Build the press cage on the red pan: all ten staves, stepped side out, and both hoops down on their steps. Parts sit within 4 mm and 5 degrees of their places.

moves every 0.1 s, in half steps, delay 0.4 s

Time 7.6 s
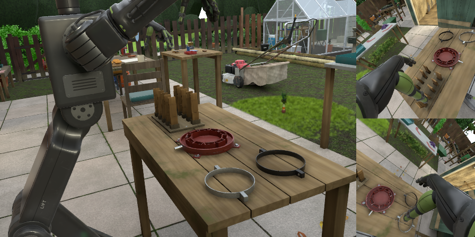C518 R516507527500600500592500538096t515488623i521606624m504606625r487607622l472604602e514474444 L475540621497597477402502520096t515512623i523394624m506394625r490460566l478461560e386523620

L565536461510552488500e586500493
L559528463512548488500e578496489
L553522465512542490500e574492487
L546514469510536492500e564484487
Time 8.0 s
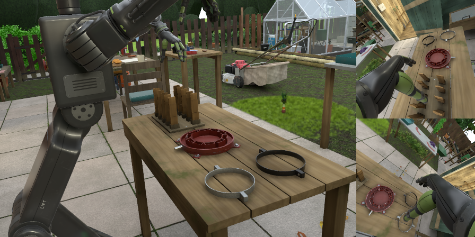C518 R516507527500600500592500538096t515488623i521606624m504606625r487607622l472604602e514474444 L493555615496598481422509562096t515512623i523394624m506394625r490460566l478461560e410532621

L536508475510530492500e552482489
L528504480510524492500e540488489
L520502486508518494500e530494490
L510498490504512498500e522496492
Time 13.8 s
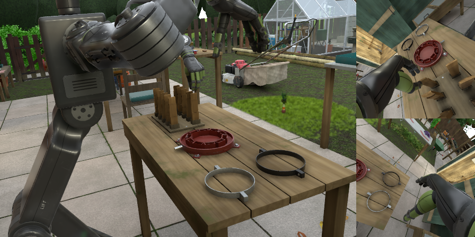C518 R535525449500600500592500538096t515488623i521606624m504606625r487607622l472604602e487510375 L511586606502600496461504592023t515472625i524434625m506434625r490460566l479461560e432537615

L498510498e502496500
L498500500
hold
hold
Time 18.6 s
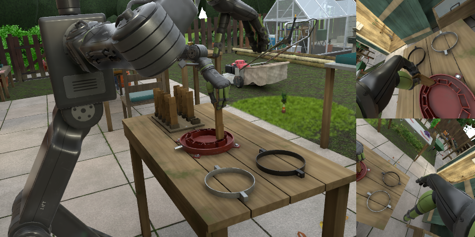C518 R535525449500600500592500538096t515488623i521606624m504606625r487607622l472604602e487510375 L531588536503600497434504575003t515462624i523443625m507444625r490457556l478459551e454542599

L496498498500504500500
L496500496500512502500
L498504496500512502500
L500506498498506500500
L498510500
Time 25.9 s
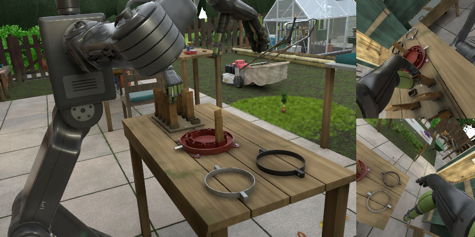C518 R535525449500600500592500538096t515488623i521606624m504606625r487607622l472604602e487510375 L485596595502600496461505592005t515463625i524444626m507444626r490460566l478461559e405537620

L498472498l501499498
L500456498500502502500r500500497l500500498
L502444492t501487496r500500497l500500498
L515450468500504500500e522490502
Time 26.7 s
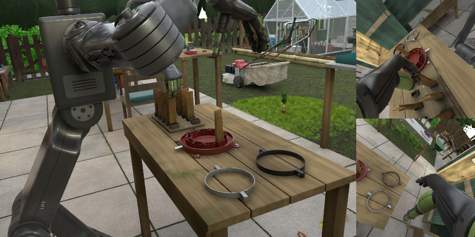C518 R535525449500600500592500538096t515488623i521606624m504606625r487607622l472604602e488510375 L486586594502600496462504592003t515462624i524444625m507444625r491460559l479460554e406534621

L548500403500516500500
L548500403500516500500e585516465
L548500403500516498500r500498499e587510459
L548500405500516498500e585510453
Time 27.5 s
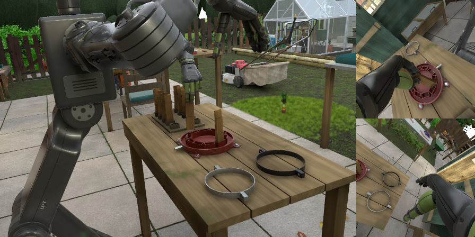C518 R535525449500600500592500538096t515488623i521606624m504606625r487607622l472604602e487510375 L508585553500600496485504599003t515462624i524444625m507444625r490457556l478458551e442542608

L517508462
L514506472
L508504482
L504502492
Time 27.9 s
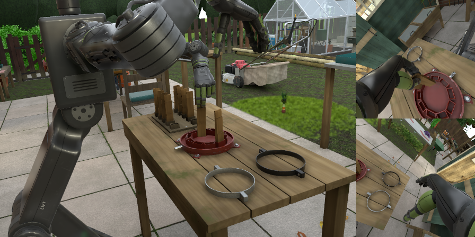C518 R535526448500600500592500538096t515488623i521606624m504606625r487607622l472604602e487510375 L517587536499600496492504600003t515462624i524444625m507444625r490457556l478458551e455543598

hold
hold
hold
hold
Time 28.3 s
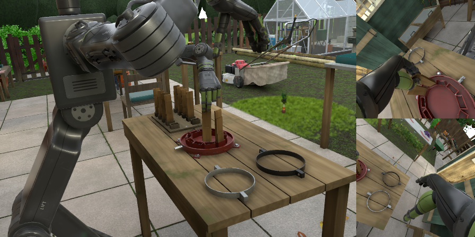C518 R535525449500600500592500538096t515488623i521606624m504606625r487607622l472604602e488510375 L520589530500600496492504600003t515462624i524444625m507444625r490457556l478458551e458544594

L498498500500500498500
L500498504498502496500
L500502508498502494500
L500506506
L498508502
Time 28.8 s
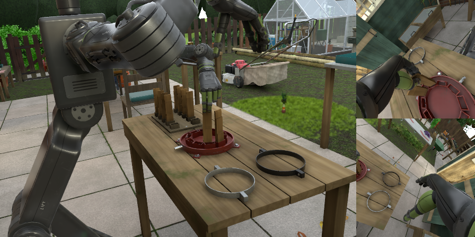C518 R535525449500600500592500538096t515488623i521606624m504606625r487607622l472604602e488510375 L520589530500600495492505600003t515462624i524444625m507444625r490457556l478458551e458544594

L498508500
L498508500
L498508500
L496510502
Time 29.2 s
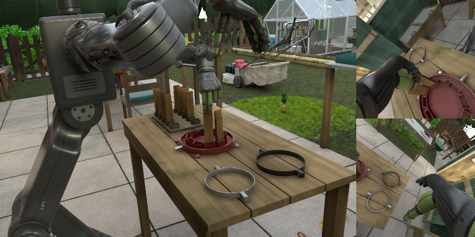C518 R535525449500600500592500538096t515488623i521606624m504606625r487607622l472604602e487510375 L521590531503600495493506600003t515462624i524444625m507444625r490457556l478458551e457545595

L496510502
L498508502
L498508500
L498508500
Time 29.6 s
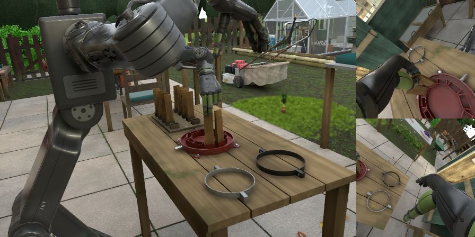C518 R535526449500600500592500538096t515488623i521606624m504606625r487607622l472604602e487510375 L521593531503600495493505600003t515462624i524444625m507444625r490457556l478458551e457546594

L498508500
L496510502
L496508502
L498504502
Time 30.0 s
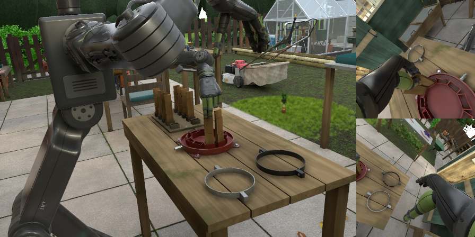C518 R535525449500600500592500538096t515488623i521606624m504606625r487607622l472604602e487510375 L521595531503600495493505600003t515462624i524444625m507444625r490457556l478458551e456548594

hold
L496504502500500500500
hold
L498498502
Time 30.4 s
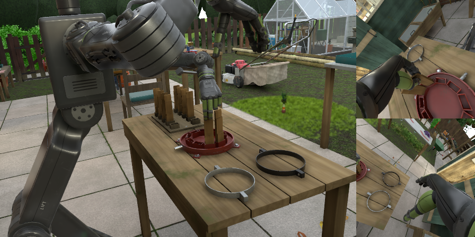C518 R535525449500600500592500538096t515488623i521606624m504606625r487607622l472604602e488510375 L521596531503600495493506600003t515462624i524444625m507444625r490457556l478458551e456548594

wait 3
Lt501489497i499505499m499505498
Lt500496499i500502500m500502499
Lt500501500i500499500m500499500
Lt500503500i500497500m500497500
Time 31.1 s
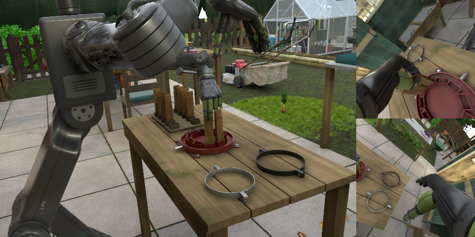C518 R535525449500600500592500538096t515488623i521606624m504606625r487607622l472604602e488510375 L521596531503600495493506600003t515462625i524444626m506443625r490457556l478458551e456548594

Lt500505500i500495500m500495500
Lt500507500i500494500m500494500r500501502l500500502
L498498500t500505500i500497500m500497500r500502506l500501503
Lt500502500r500502504l501503504
L498496500r500503504l501502505
L496488500r500502504l500500503
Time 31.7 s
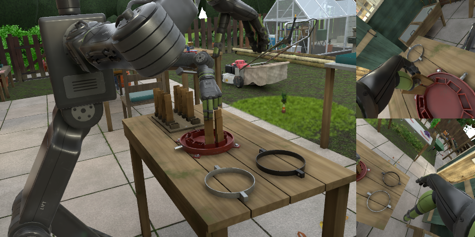C518 R535526449500600500592500538096t515488623i521606624m504606625r487607622l472604602e488510375 L521597531503600495493506600012t515466625i524440626m507439625r490457556l478458551e456548594

L496474502l500500503
L496450504r500500502
L492430510r500500502
L479438534500496500500r500499501l500500501
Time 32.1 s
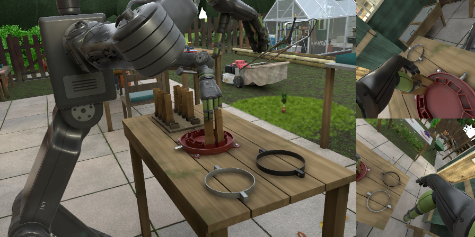C518 R535525449500600500592500538096t515488623i521606624m504606625r487607622l472604602e487510375 L521596531503600495493506600017t515469625i524438626m507437625r490460562l479461557e456548594

L465456563500492500500r500499501
L455478583500490502500e441486555
L449492591500490502500e431488555
L447498593500490502500e425492549
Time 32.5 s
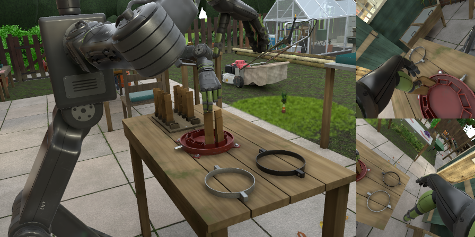C518 R535526448500600500592500538096t515488623i521606624m504606625r487607622l472604602e487510375 L520585533503600494493506600017t515469625i524438626m507437625r490461565l478461559e455543598

L449500591500488502500e425490543
L451500591500488502500
L449500591500490502500
L449498591500490502500
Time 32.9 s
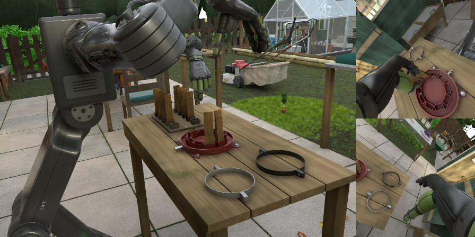C518 R535525449500600500592500538096t515488623i521606624m504606625r487607622l472604602e488510375 L510581551503600495485505599017t515469625i524438626m507437625r490460566l478461559e439541610

L449498593500488502500
L451498593500488502500
L449500593500488502500
L449500591500490502500e440476511
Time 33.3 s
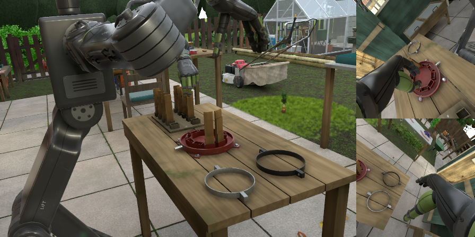C518 R535525449500600500592500538096t515488623i521606624m504606625r487607622l472604602e487510375 L500581571503600495477505597017t515469625i524438626m507437625r490460566l478461559e422538617

L451500589500490500500e450474509
L459516577500490500500
L467536561500492502500
L481550536
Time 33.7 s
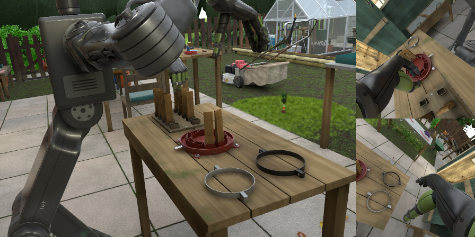C518 R535525449500600500592500538096t515488623i521606624m504606625r487607622l472604602e487510375 L488581592502600496468505594017t515469625i524438626m507437625r490460566l478461559e408534621

L492556512
L500548498
L500534496
L498518498
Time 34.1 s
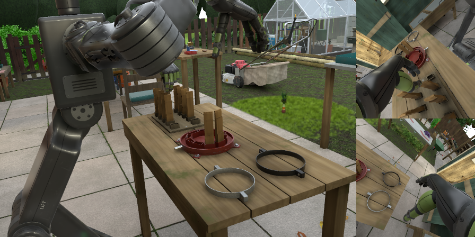C518 R535525449500600500592500538096t515488623i521606624m504606625r487607622l472604602e488510375 L481585607502600495462505592017t515469625i524438626m507437625r490460566l478461559e401532621

hold
hold
hold
hold
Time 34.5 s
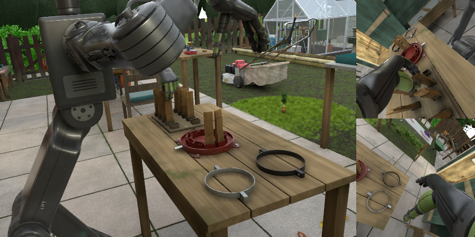C518 R535525449500600500592500538096t515488623i521606624m504606625r487607622l472604602e488510375 L480596608501600496462505592017t515469625i524438626m507437625r490460566l478461559e402535620

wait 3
L498498498
hold
hold
L498496498500498500500
Lt500494500i500506500m500505500
hold
Lt500494500i500507500m500505500
Lt500494500i500507500m500505500
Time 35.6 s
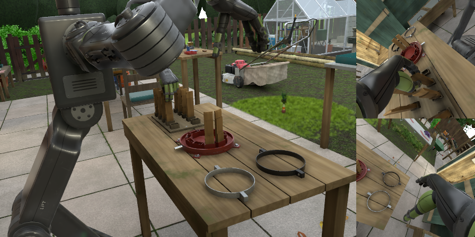C518 R535525449500600500592500538096t515488623i521606624m504606625r487607622l472604602e488510375 L480597608501600496462504592017t515469625i524438626m507437625r490460566l478461559e402536620

Lt500498499m500505500
Lt501496498i499504498m500501499
Lt501490496i498505497m499502498r500500499l501500499
Lt502484495i498505497m499503497r500500497l501500497
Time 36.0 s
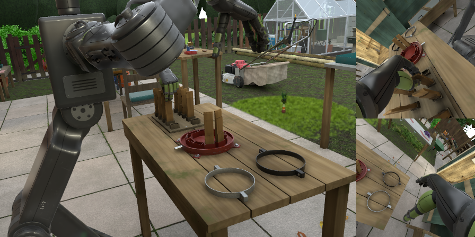C518 R535525449500600500592500538096t515488623i521606624m504606625r487607622l472604602e488510375 L480596608501600496461504592006t515464625i524444626m507443625r490460566l478461559e402535620

L498496500t502484495i498507497m499505497
L498484500m500506497r500500497l501500497
L498468498r500500497
L500452496t502487495l500500498
